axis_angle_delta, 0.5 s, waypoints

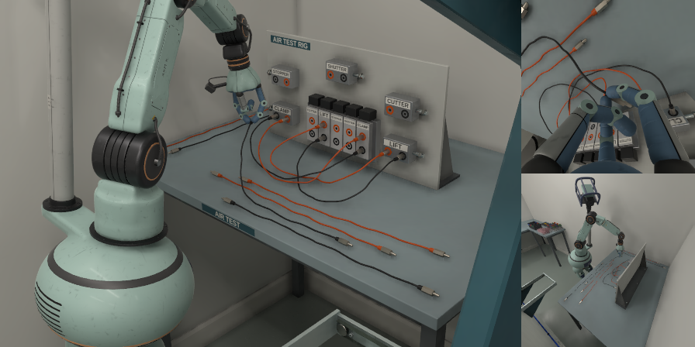R 445 170 146, 9 -13 -99, 87 50 1, 14, tips 0 27 100, 9 1 143, -9 1 143. Base. Camera -644 -1115 778, 59 68 -43, 74 -67 -4

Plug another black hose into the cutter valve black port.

position: 9.6 -4.0 -5.1; rotation: -0.09 -0.16 -0.98 28.6; gripper: 0.1; thumb: 0.0 0.1 0.0; index: -1.2 -0.2 -0.7; middle: 1.2 -0.2 -0.7
base: 0.0 0.0 0.0
